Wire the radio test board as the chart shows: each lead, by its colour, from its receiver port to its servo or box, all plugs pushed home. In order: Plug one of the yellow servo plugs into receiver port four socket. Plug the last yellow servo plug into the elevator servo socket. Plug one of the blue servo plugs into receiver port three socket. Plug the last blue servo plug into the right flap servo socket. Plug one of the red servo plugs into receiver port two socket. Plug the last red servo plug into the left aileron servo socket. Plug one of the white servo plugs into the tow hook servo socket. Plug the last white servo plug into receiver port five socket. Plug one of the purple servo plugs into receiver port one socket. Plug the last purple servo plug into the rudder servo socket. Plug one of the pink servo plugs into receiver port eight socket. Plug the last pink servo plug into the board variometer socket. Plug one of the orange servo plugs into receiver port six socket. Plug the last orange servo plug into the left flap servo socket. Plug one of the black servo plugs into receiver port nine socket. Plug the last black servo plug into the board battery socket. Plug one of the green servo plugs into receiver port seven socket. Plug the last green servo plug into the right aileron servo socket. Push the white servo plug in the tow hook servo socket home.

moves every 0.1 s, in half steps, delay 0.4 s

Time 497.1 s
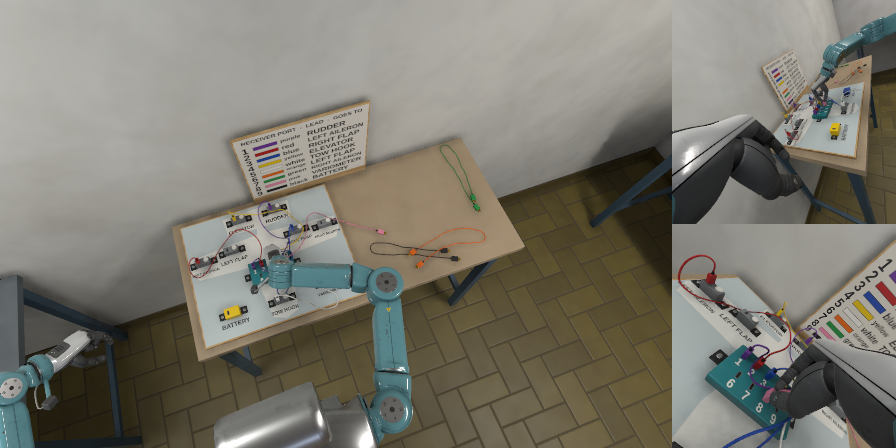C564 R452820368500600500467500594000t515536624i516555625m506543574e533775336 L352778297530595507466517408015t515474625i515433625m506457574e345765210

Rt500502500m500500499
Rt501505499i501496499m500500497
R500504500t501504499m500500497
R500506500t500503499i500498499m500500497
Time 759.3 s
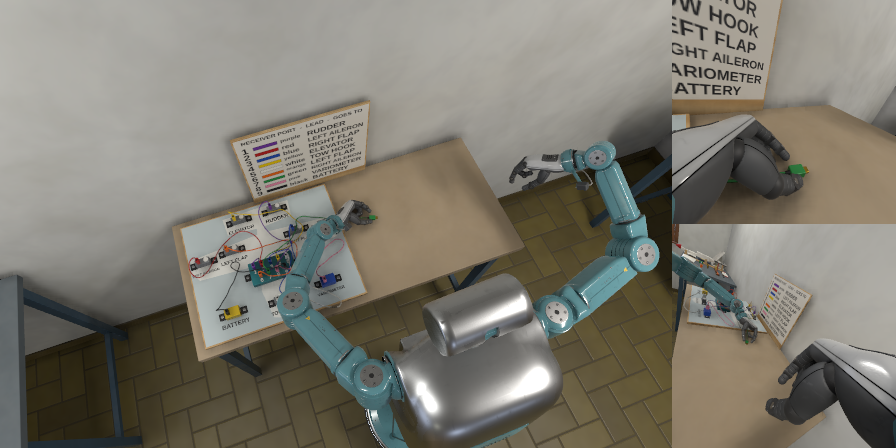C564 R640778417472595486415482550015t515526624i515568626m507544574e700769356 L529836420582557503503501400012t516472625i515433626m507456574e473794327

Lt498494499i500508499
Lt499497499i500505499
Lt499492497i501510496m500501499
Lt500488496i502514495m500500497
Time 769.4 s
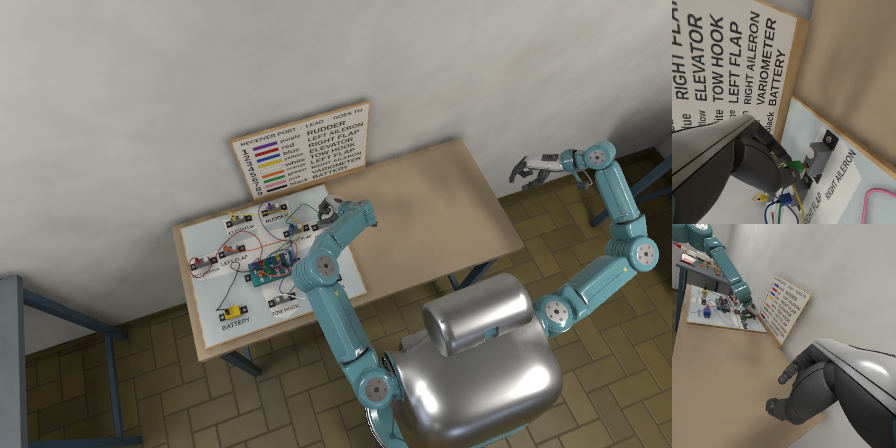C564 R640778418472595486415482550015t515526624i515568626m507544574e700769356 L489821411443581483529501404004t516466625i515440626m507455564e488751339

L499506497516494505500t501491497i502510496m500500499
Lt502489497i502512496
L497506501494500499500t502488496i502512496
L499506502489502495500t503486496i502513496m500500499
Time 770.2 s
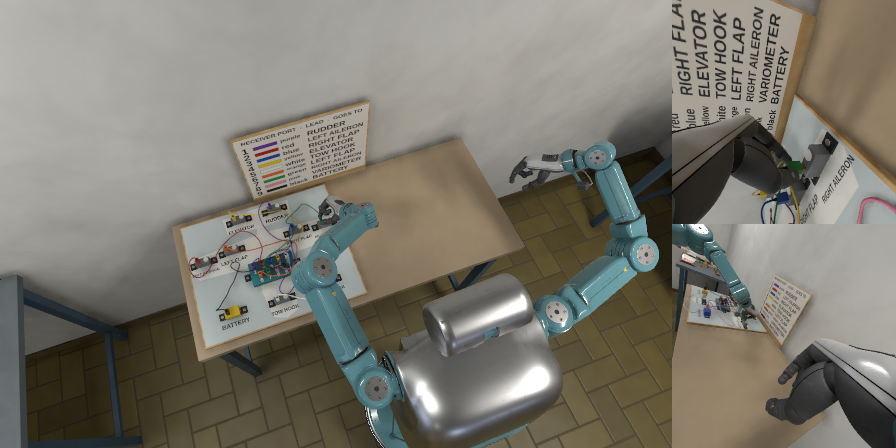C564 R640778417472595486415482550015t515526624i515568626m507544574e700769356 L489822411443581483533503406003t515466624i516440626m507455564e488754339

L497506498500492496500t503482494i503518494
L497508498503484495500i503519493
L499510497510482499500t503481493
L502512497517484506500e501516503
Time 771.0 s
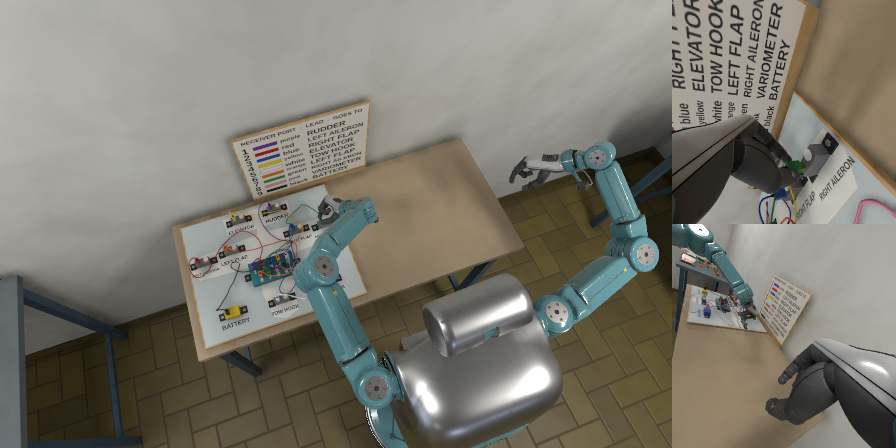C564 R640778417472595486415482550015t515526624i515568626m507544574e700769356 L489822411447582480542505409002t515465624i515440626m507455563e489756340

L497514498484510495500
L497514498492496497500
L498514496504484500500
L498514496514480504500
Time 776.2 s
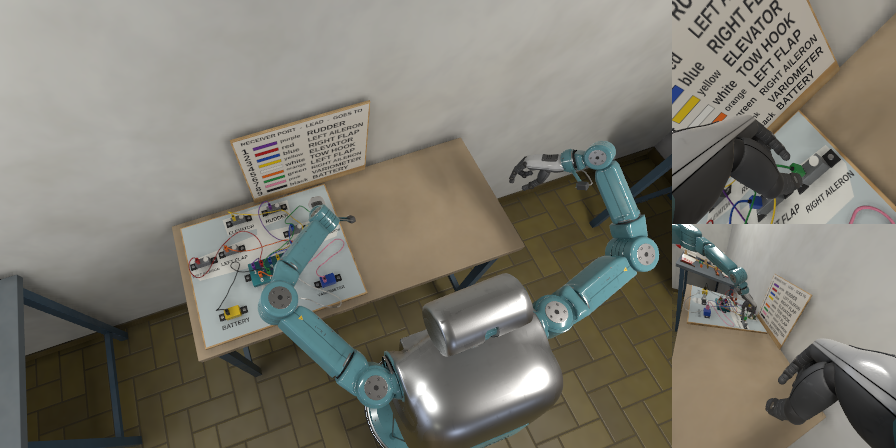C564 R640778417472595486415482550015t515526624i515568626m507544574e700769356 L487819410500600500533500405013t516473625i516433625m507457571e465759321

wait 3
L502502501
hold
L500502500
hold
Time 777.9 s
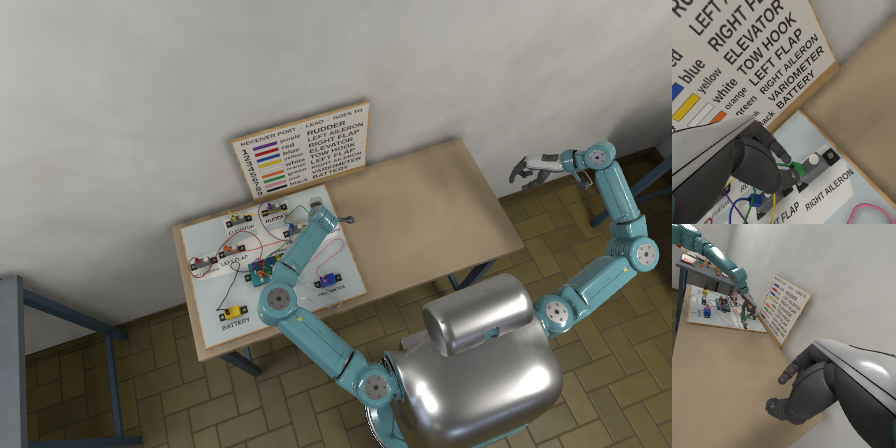C564 R640778418472595486415482550015t515526624i515568626m507544574e700769356 L487819410500600500533500405003t515466625i516440626m507456574e464759321

L502508501t503472486i505527485
L503512502498500499500t502478490i504522489m500500497
L506516499497500498500t501485493i502518492m500500497
L505520496500500500500t501489496i502514494m500500497
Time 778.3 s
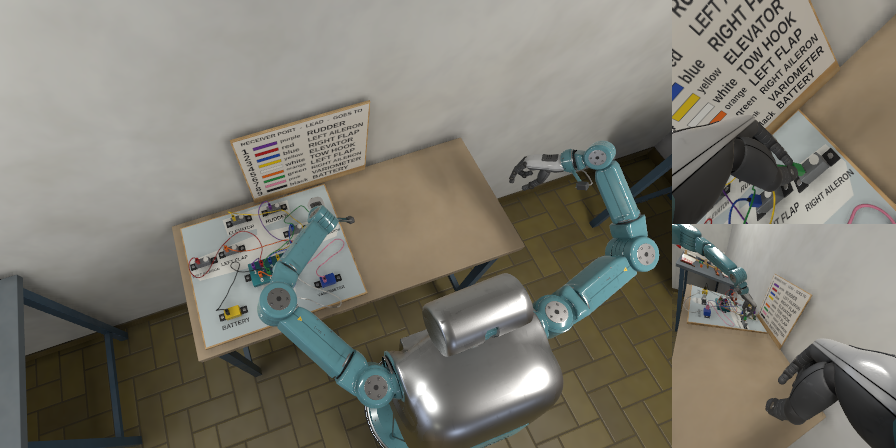C564 R640778418472595486415482550015t515526624i515568626m507544574e700769356 L487819410500600500533500405000t516460623i516445625m506456573e464759321

L503524495502500501500t501492497i502511496m500500497
L502528497498500499500t500497499i501507498m500500497
L501530498490500496500t500499500i501505499m500500497
L499530497492500497500t500498500m500500497
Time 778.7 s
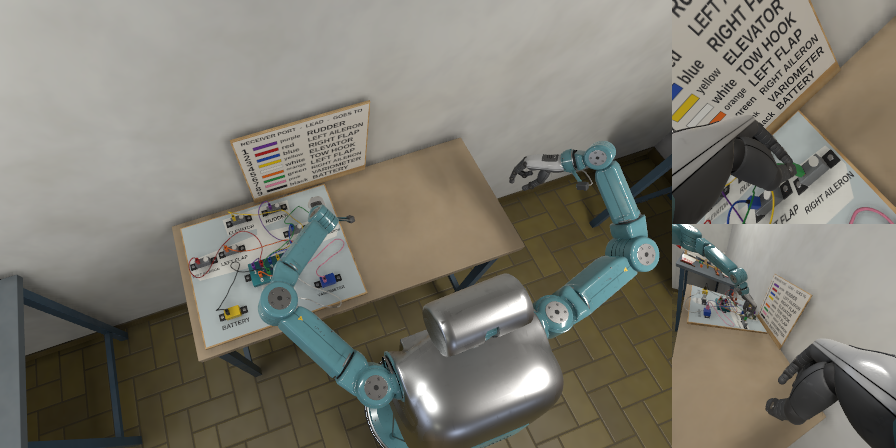C564 R640778417472595486415482550015t515526624i515568626m507544574e700769356 L487819411499600501533501406000t516458622i516444625m506456569e464760321

L499524494498500499500
L500520493500500500500t500498500
L498516496t500499500i500503499
L498510496i500502499m500500501
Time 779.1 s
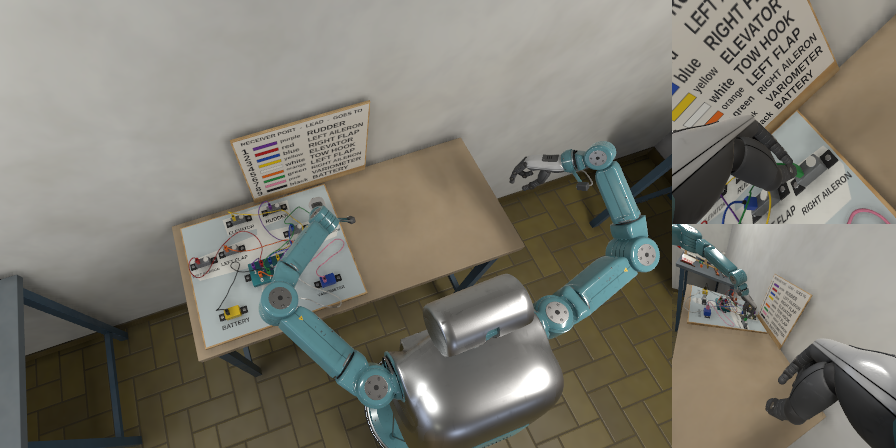C564 R640778417472595486415482550015t515526624i515568626m507544574e700769356 L488821411500600500533500405000t516460623i516445625m506456566e465760322

L498506496t499500500i500501500m500500503
Lt500501500i500501500m500500504
L498506499i500501500m500500504
hold
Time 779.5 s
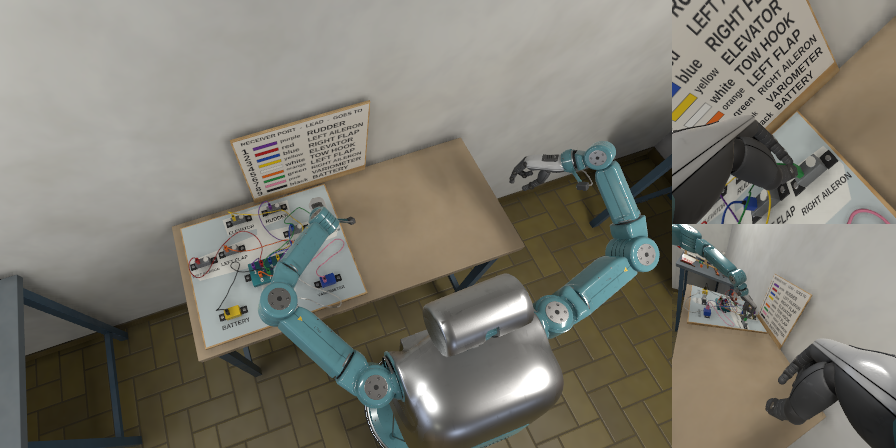C564 R640778417472595486415482550015t515526624i515568626m507544574e700769356 L488821411500600501533501405000t516460624i516444625m506456565e464760321

Lm500500503
hold
Lt500501500i500499500
Lm500500501
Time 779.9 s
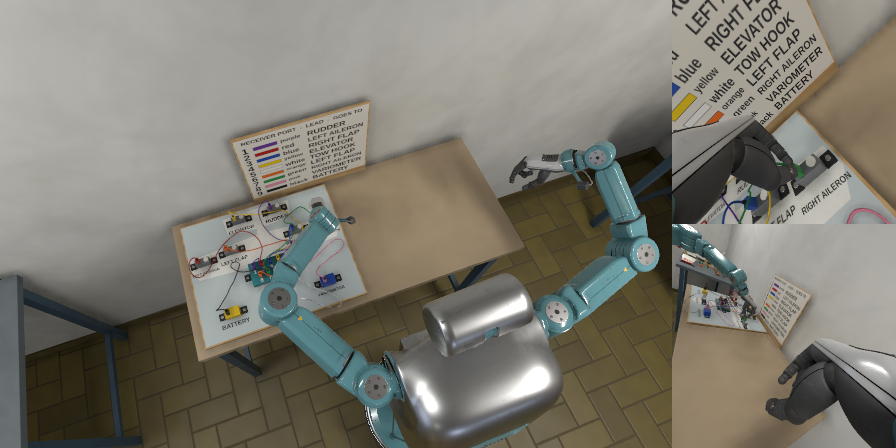C564 R640778418472595486415482550015t515526624i515568626m507544574e700769356 L488820411500600501533501405000t516461624i516444625m506456569e464760321

hold
Lt500499500i500501500
Lt500496499i500504499m500500499
hold
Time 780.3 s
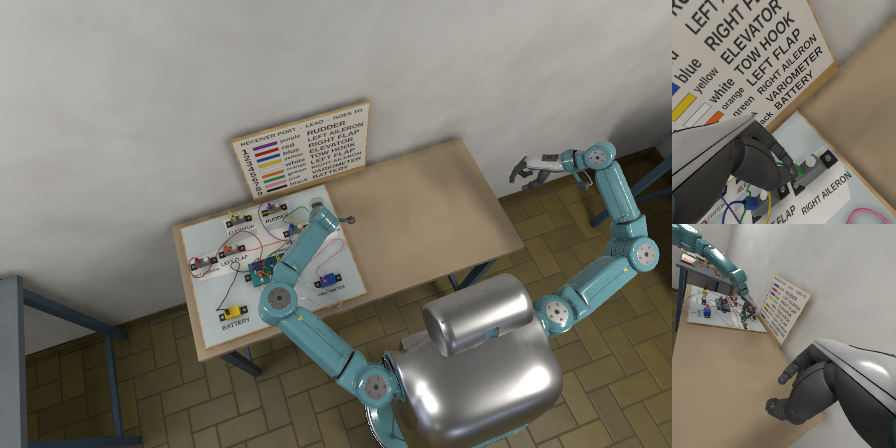C564 R640778418472595486415482550015t515526624i515568626m507544574e700769356 L488820411500600501533501405000t516462624i516444625m506456571e464760321

L497502498t500502500i500499500m500501500
L498500496t500509501i499492501m500500502
Lt500512501i499489501m500501503
L500498500i499489500m500500502
L499490502i499494500m500500502
L500478500i500498500e503484499
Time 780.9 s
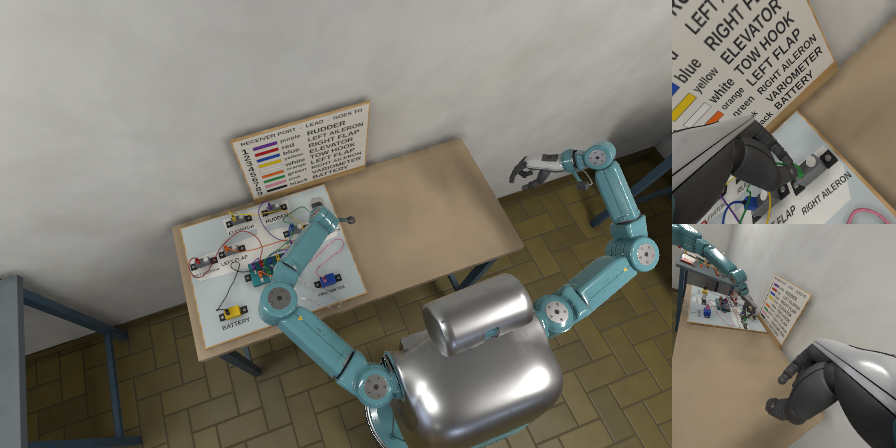C564 R640778418472595486415482550015t515526624i515568626m507544574e700769356 L488820410500600500533500405000t516463624i516443625m506456572e464760321

L497470498
L495470497
L494484499
hold
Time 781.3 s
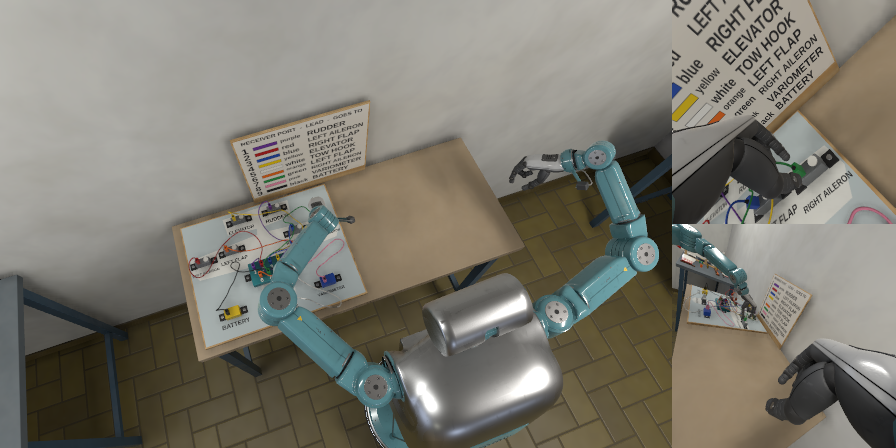C564 R640778418472595486415482550015t515526624i515568626m507544574e700769356 L487818410500600500533500406013t515473624i515433626m507456574e464759321

hold
hold
L499474494503502502500t500497499i500503499
L493448484508506505500t500492498i500507498m500500499
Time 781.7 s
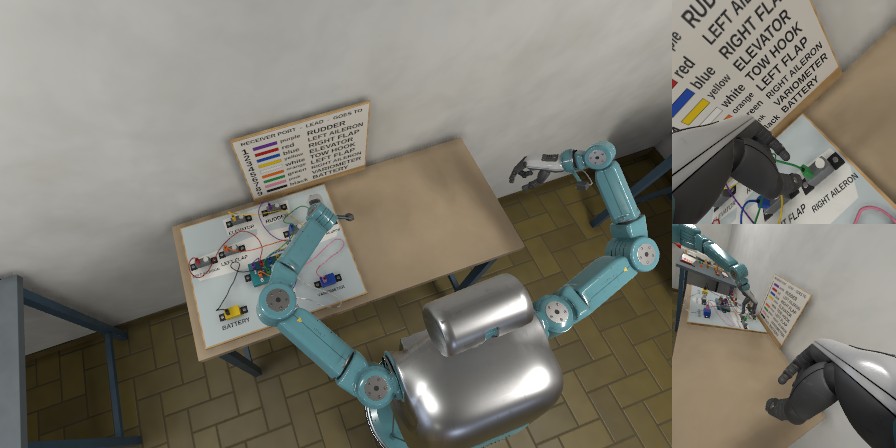C564 R640778418472595486415482550015t515526624i515568626m507544574e700769356 L486814410500600500533500405013t515473624i515433626m507456574e464757320

L484432464515508507500t500496499i500503499
L474432444518510509500t500492498i501508498m500500498
L464442426520512510500t501487496i502513496m500500497e455490399
L459456415521514511500t502484495i503516495m500500497
L457470410521514511500t500507502i499493502m500500502
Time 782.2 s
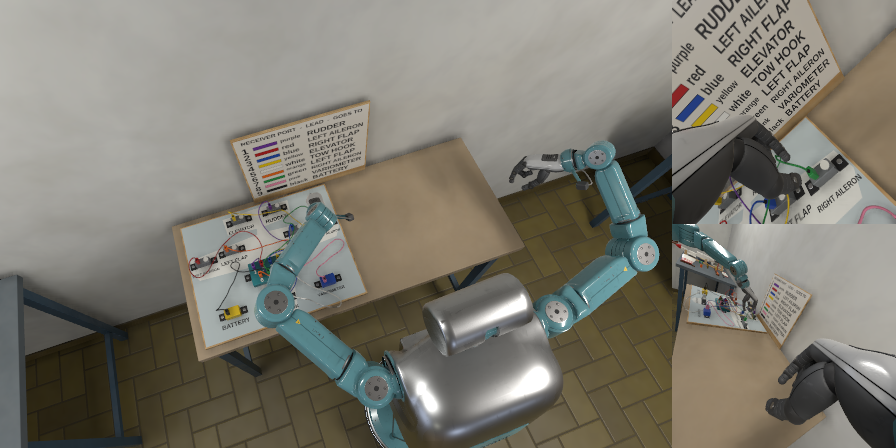C564 R640778418472595486415482550015t515526624i515568626m507544574e700769356 L485807408498600505530505405007t516469623i516437624m507456574e461754314

L454478408521514511500t499512504m500500502
L455484406520514510500
L453490405520514510500m500500501
L453496405521512508500
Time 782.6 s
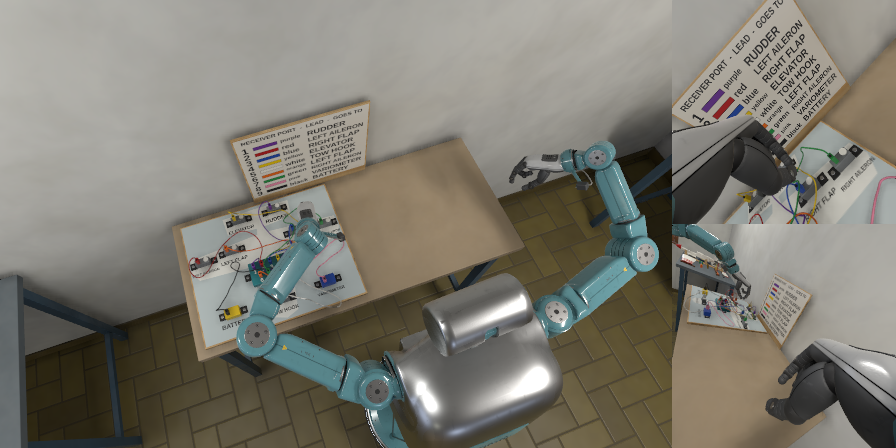C564 R640778418472595486415482550015t515526624i515568626m507544574e700769356 L477795392491597521520523405000t516459621i517448622m507456571e451756290

L452502404522512509500
L450508406521512511500
L452512407520514510500e560572382
L454518408520514510500
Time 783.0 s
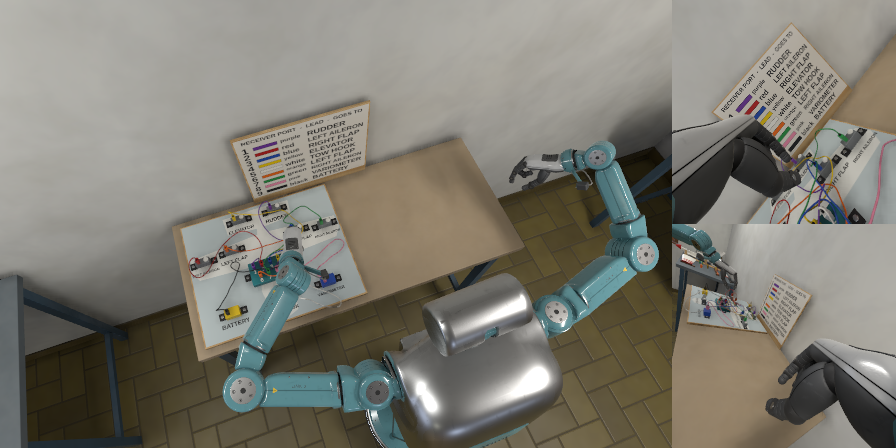C564 R640778418472595486415482550015t515526624i515568626m507544574e700769356 L467792373487592538508539408009t515470625i516436625m507456574e449769261

L455524413520514510500
L460532428518510509500e568546429
L470536446515508507500
L484526469508506505500
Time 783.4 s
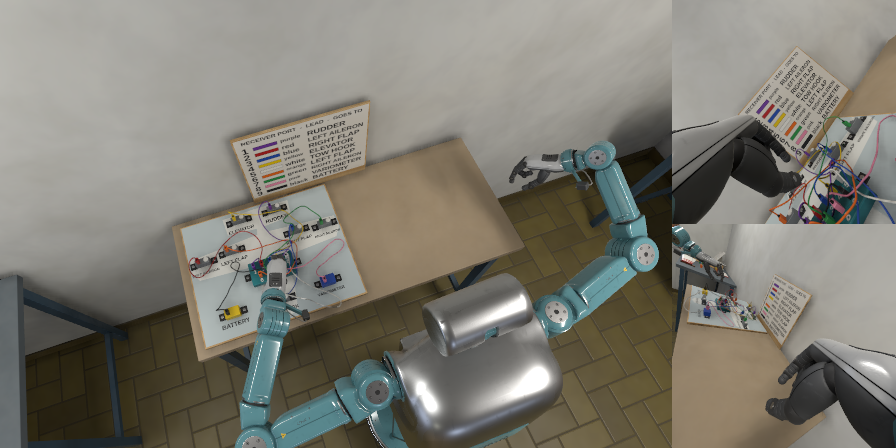C564 R640778418472595486415482550015t515526624i515568626m507544574e700769356 L456793353485583554496554416010t515471625i516436625m507456574e461784234

hold
hold
hold
hold
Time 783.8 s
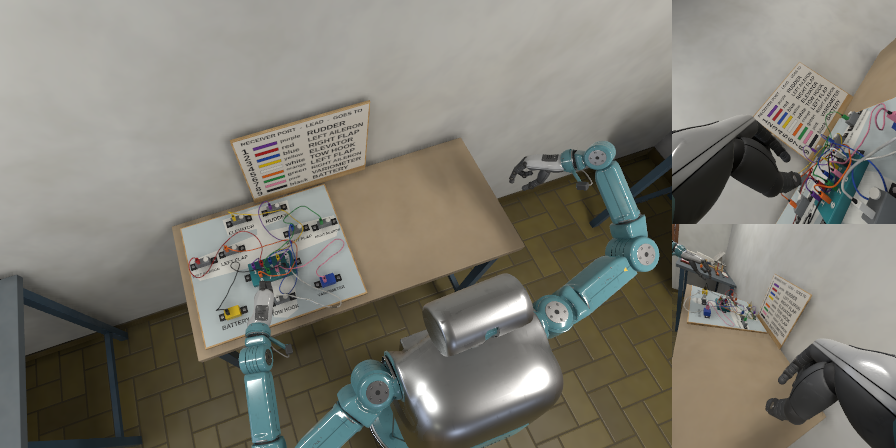C564 R640778418472595486415482550015t515526624i515568626m507544574e700769356 L449799339485575565487564424010t515471625i516436625m507456574e472794223

L502474504487494494500t500502500i500498501
L505452508476486490500
L508458510471482486500i500498500
L507476511472482485500
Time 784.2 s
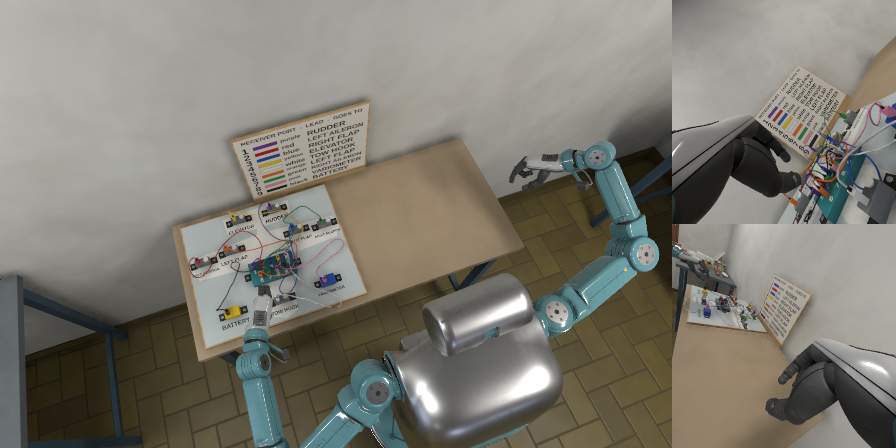C564 R640778418472595486415482550015t515526624i515568626m507544574e700769356 L449800339485574565486564424010t515471625i516436625m507456574e472794223

L507492511472482485500
L507504511471482486500e464480543
L507514511471482486500
L507522511472482485500
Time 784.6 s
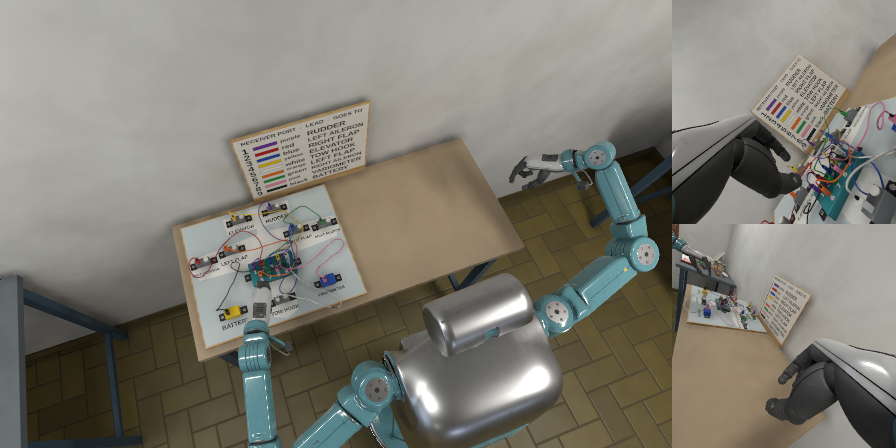C564 R640778418472595486415482550015t515526624i515568626m507544574e700769356 L450793340485585550498550414012t515473625i516434626m507456574e465781227

L507534511471482486500
L507546511471482486500
L507564511472484488500
L506574509477486488500
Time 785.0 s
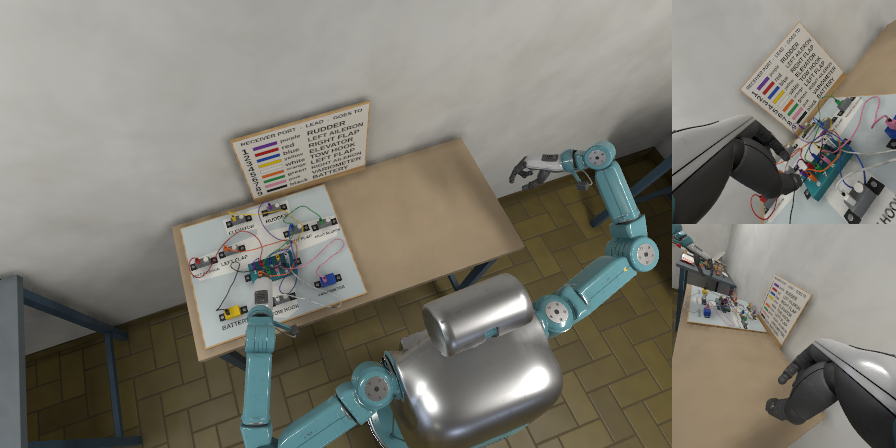C564 R640778418472595486415482550015t515526624i515568626m507544574e700769356 L451795341489595528514530406013t515473625i516434625m507456574e458776237

L504568505484490492500
L502556504489494495500
L501544503
L502532501
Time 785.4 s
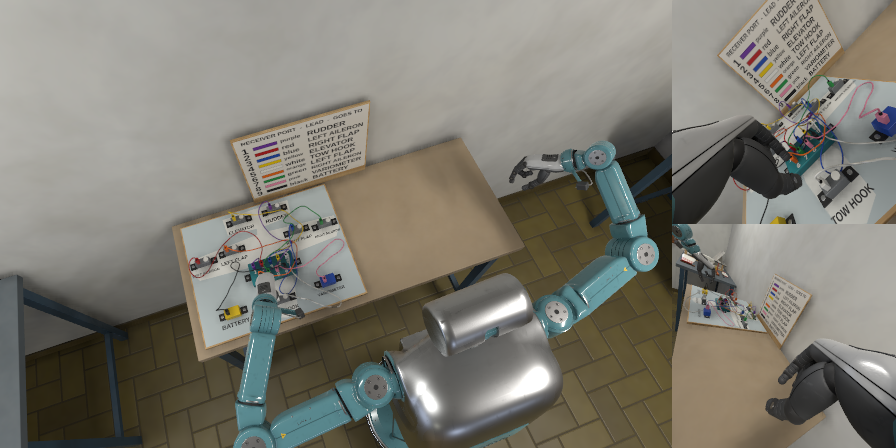C564 R640778418472595486415482550015t515526624i515568626m507544574e700769356 L453806343497600507528508404013t515473625i516434625m507456574e453773246

L501518498
hold
L500500500
hold
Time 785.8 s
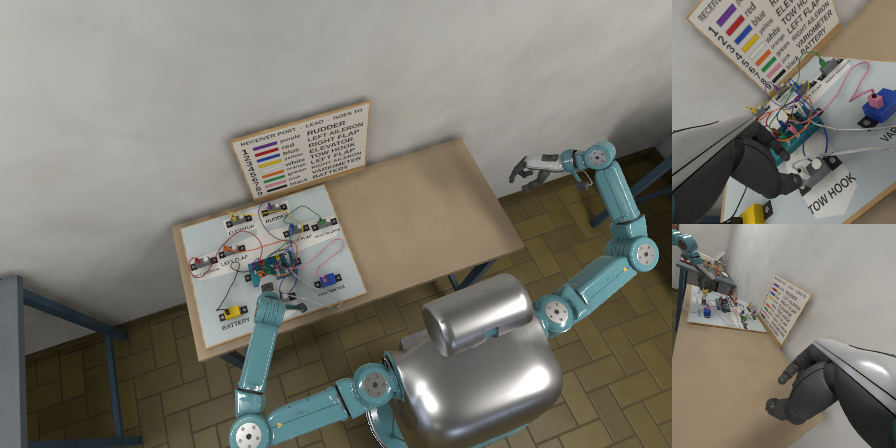C564 R640778418472595486415482550015t515526624i515568626m507544574e700769356 L454818343500600500532500405013t515473625i516434625m507456574e452773248

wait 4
L500498500
hold
hold
hold
L498506499t500493500i500504500
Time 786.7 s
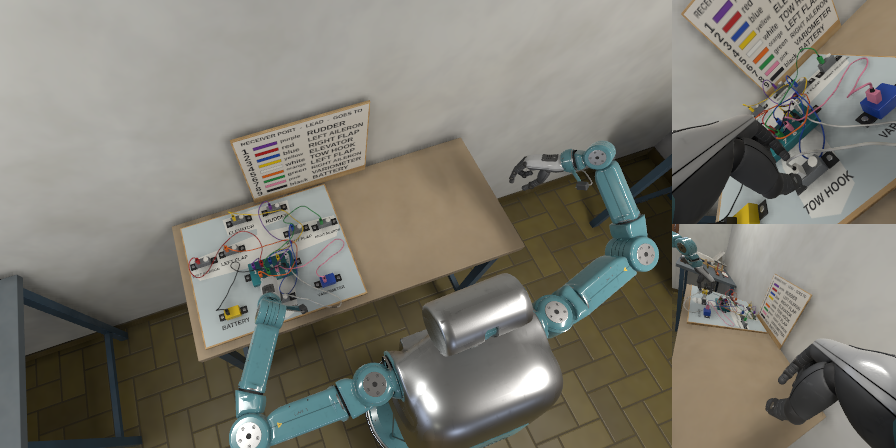C564 R640778418472595486415482550015t515526624i515568626m507544574e700769356 L454819343500600500532500405013t515473625i516434625m507456574e452773248

L497508501
L497506501i500504500
L500502500t500495499i500504500
Lt500497500i500504500
Li500504500
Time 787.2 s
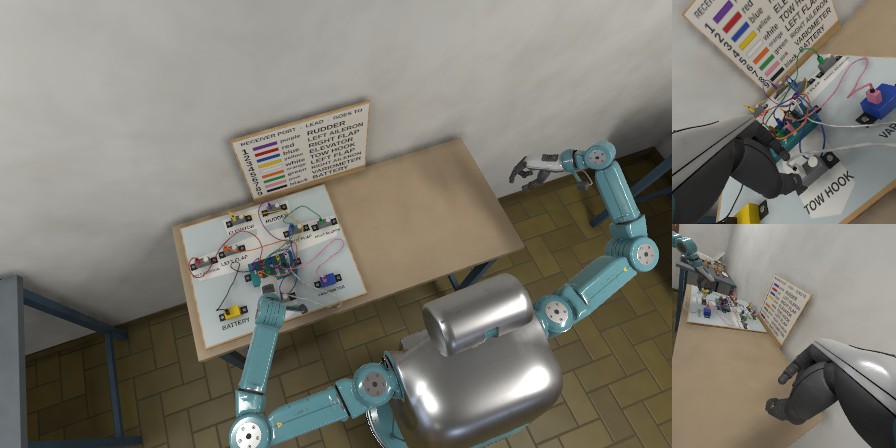C564 R640778418472595486415482550015t515526624i515568626m507544574e700769356 L454820343500600500532500405009t515470625i516435625m507456574e453773248

L500504500t501492498i501507498m500500499
L500506500t500499500i500502500m499500500
L500506500t500501500
L500506500t500501500i500498500
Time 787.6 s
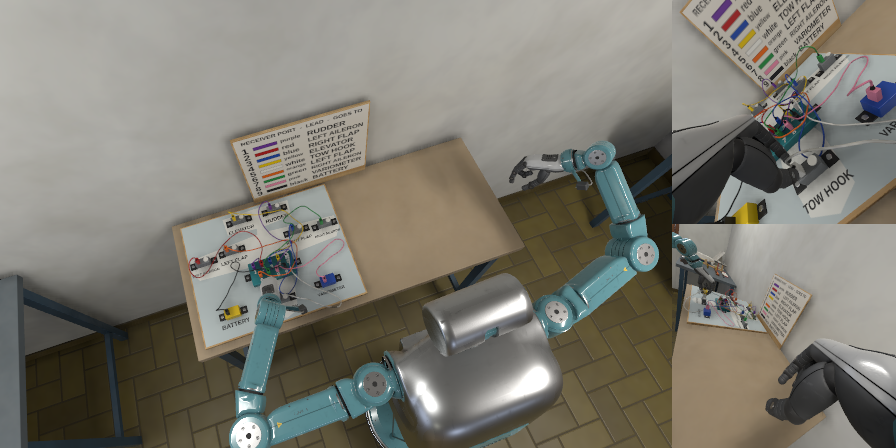C564 R640778418472595486415482550015t515526624i515568626m507544574e700769356 L454820343500600500532500405002t515465624i516440625m507456574e453773247

L500510500497498498500t500496499i500503499m500500499
L501512498t500492498i501505498m501500497
L500514496500500500500t500491497i501507498
L501516494503500502500t501489496i502508497m500500497
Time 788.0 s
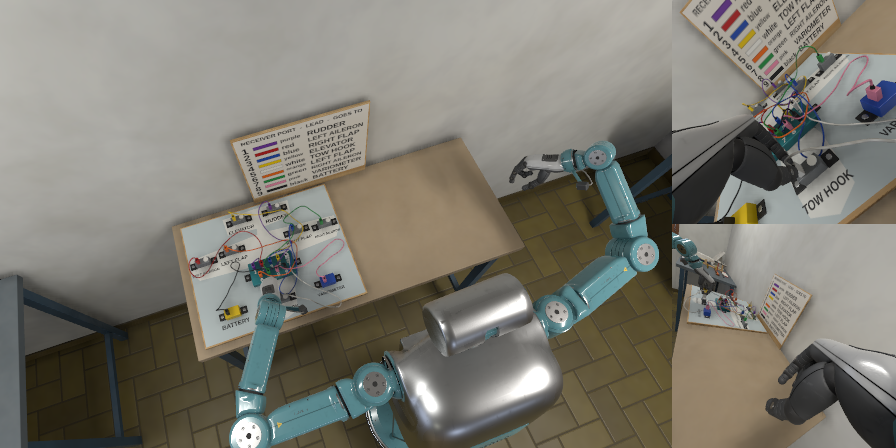C564 R640778418472595486415482550015t515526624i515568626m507544574e700769356 L453821343499600501532501405000t516462624i516444625m506456574e453773247

L502518497498500499500t501492497i501507498m500500497
L501520498492500495500i501506498m500500497
L501522498493500496500t501494498m500500497
L502522497498500499500m500500497
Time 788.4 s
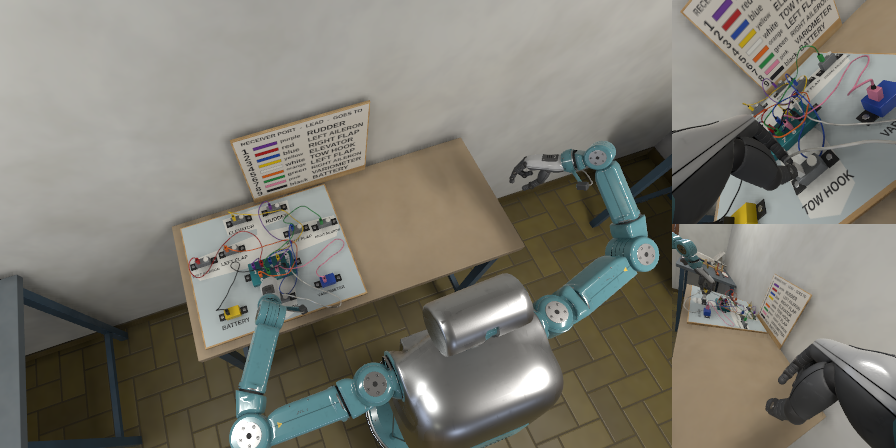C564 R640778417472595486415482550015t515526624i515568626m507544574e700769356 L453821343499600502533502406000t515460624i516445624m507456571e453773247

L502518497t501492498m500500497
L502514497t501491497i501507498m500500497
L501508498m500500497
L501506498t501492497i501507498
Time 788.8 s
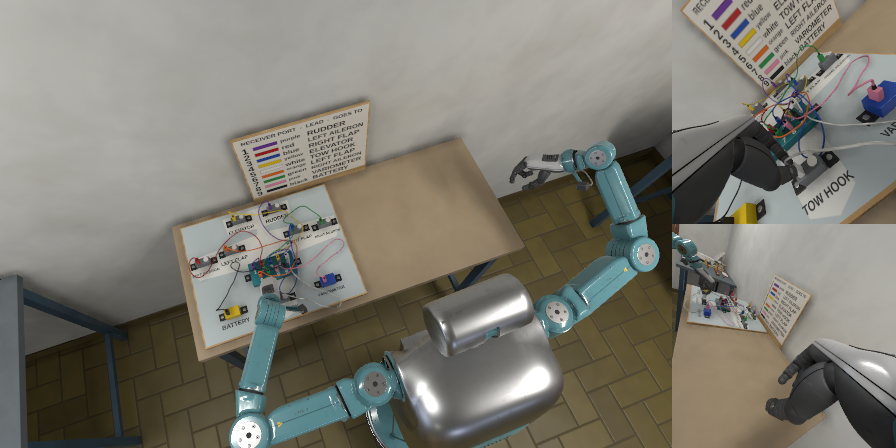C564 R640778417472595486415482550015t515526624i515568626m507544574e700769356 L453821343499600501533501406000t515461624i516445624m507456568e453773247

L501504498t501493498i501505498m500499498
Lt501495499i501504499
Lt500497499i500502499m500499500
Lm500500501
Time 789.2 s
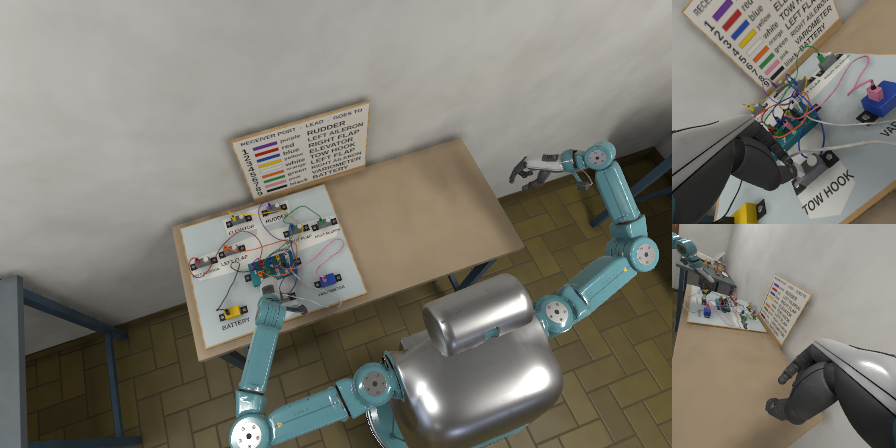C564 R640778418472595486415482550015t515526624i515568626m507544574e700769356 L453821343500600501533501406000t515460624i516445624m507456564e453773247

Lt500498500i500501500m500500502
L500502500t500504500i500496500m500502503
L500500500t500515501i499487501m500501504
L500498500t500522501i499480501m500501507
L500496500i499482501m500500504
L500490500
L500484500m499500504
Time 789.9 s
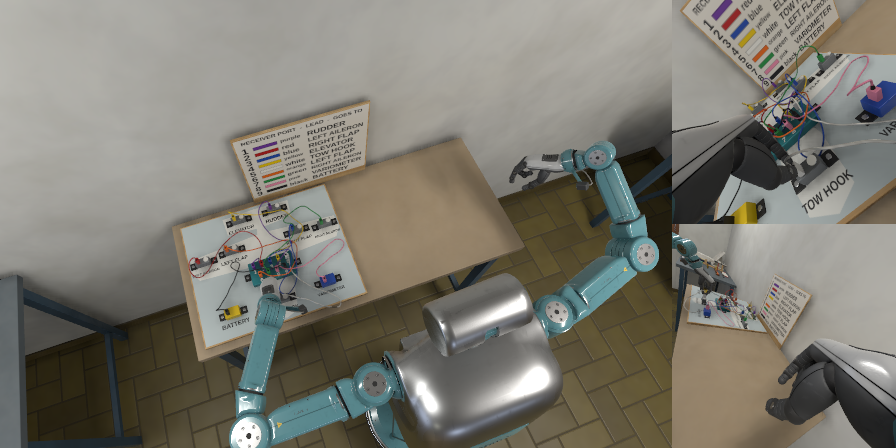C564 R640778418472595486415482550015t515526624i515568626m507544574e700769356 L454821343500600500533500406000t515464624i516441625m507456566e453773248

L500472500i500499500
L500460500
L501440498m500500501
L501424494
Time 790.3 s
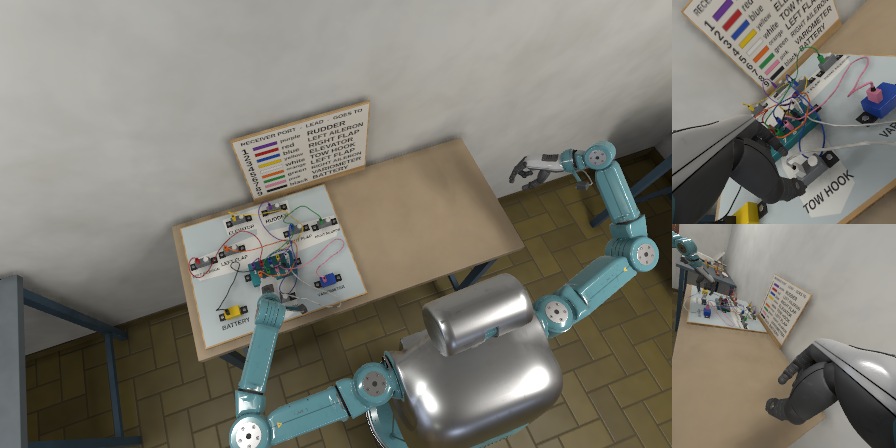C564 R640778418472595486415482550015t515526624i515568626m507544574e700769356 L454819343500600500533500406027t515482625i515423626m507456571e452773248

L505418489
L507418485
L506418483
L506418483
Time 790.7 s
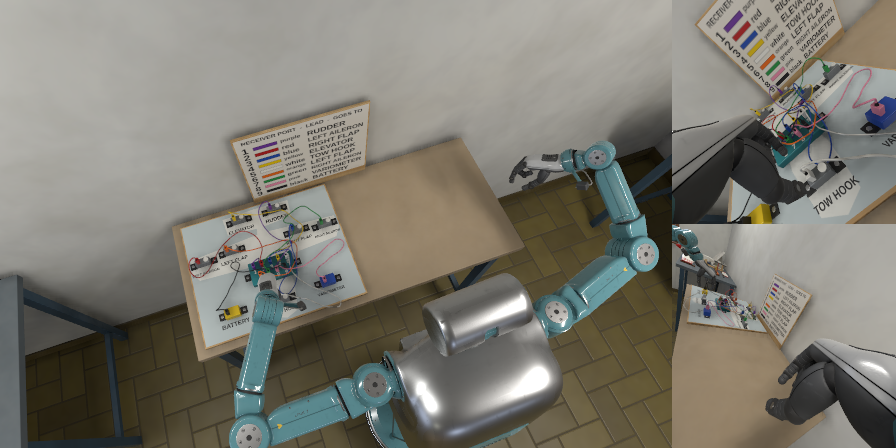C564 R640778418472595486415482550015t515526624i515568626m507544574e700769356 L454806343500600500533500406028t515483625i515423626m506457574e452772248

L505416484
L505422489
L503452495
L501484498
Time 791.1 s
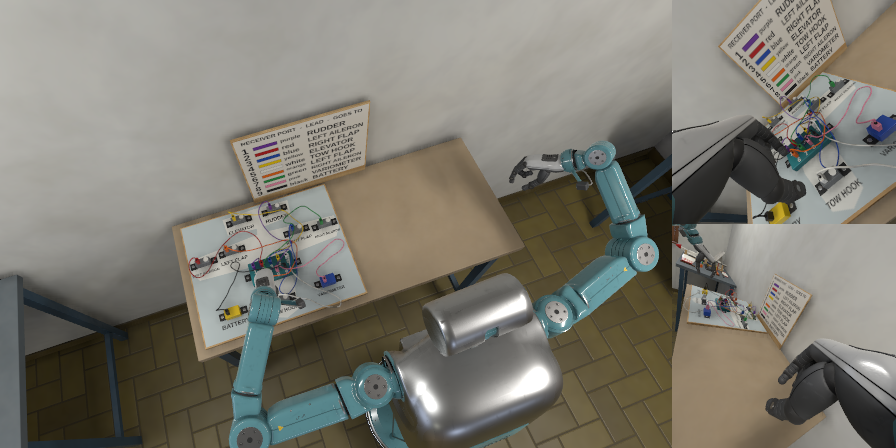C564 R640778418472595486415482550015t515526624i515568626m507544574e700769356 L455788339500600500533500406028t515483625i515423626m506457574e451770250

hold
hold
hold
hold
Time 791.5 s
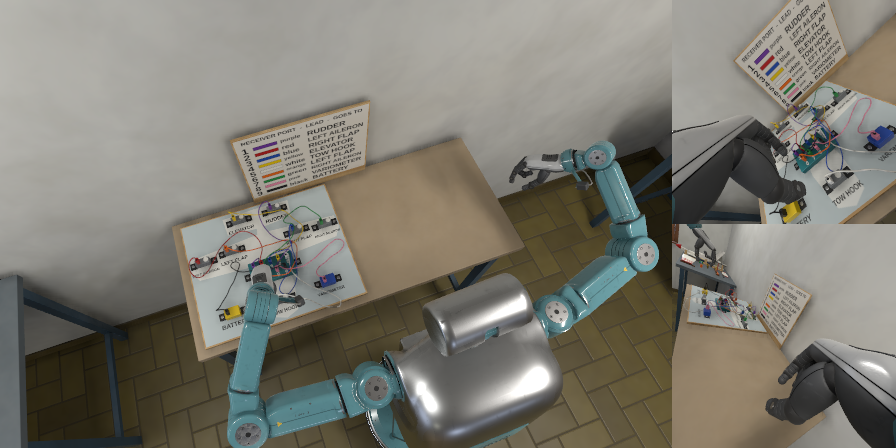C564 R640778418472595486415482550015t515526624i515568626m507544574e700769356 L456777337500600500533500406028t515483625i515423626m506457574e450768254

hold
hold
L497502501
hold
L500500500
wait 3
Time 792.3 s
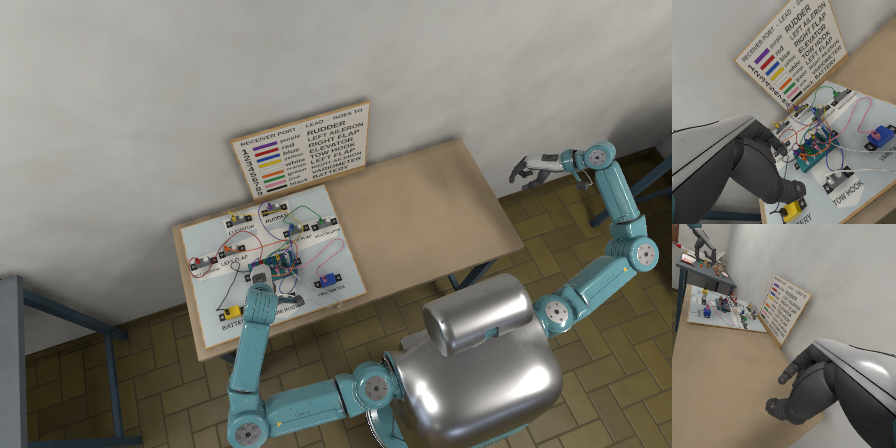C564 R640778418472595486415482550015t515526624i515568626m507544574e700769356 L455778337500600500533500406028t515483625i515423626m506457574e450768254

hold
hold
hold
hold
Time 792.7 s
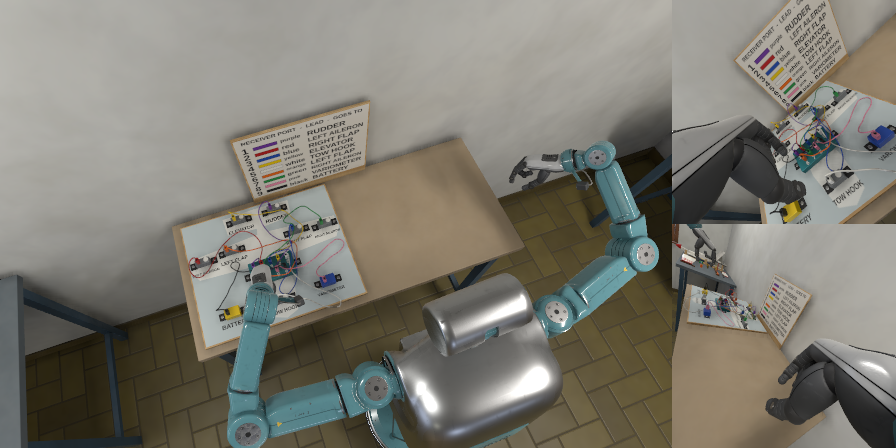C564 R640778418472595486415482550015t515526624i515568626m507544574e700769356 L455778337500600500533500406028t515483625i515423626m506457574e450768254

hold
hold
hold
hold
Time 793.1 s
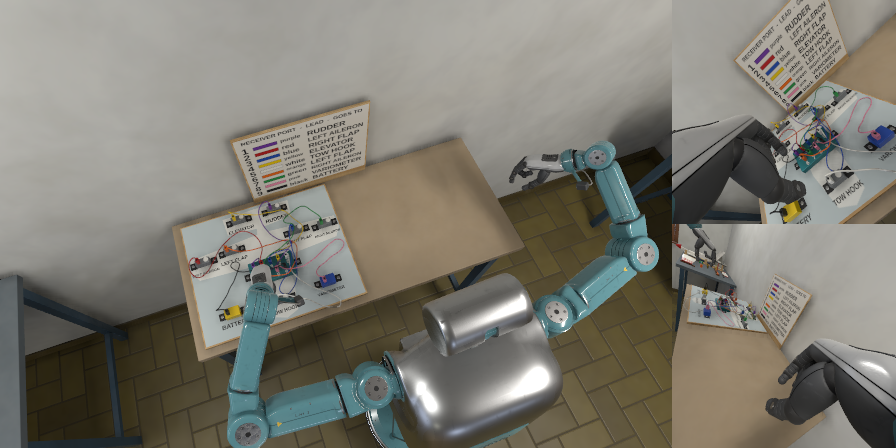C564 R640778418472595486415482550015t515526624i515568626m507544574e700769356 L455778337500600500533500406028t515483625i515423626m506457574e450768254

done
